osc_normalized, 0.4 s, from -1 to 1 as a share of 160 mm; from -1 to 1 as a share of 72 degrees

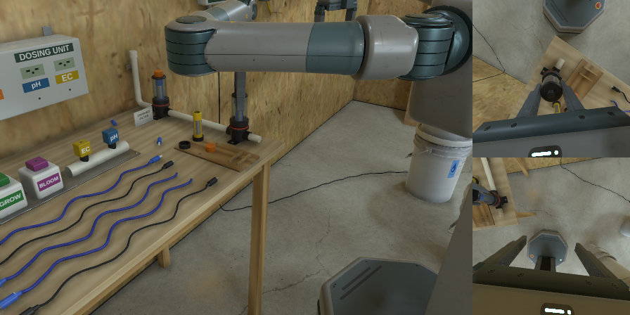R 442 13 1037, 0 0 -100, 0 -100 0, 128. L 538 294 900, 0 0 -100, -83 55 0, 49. Base. Camera -275 974 1294, 68 -56 -48, -63 -78 1

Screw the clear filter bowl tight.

[0.000, 0.000, 0.000, 0.000, 0.000, 0.000, -1.00, 0.000, -0.002, 0.001, 0.003, -0.001, -0.661, 0.34, 0.000, 0.000, 0.000]
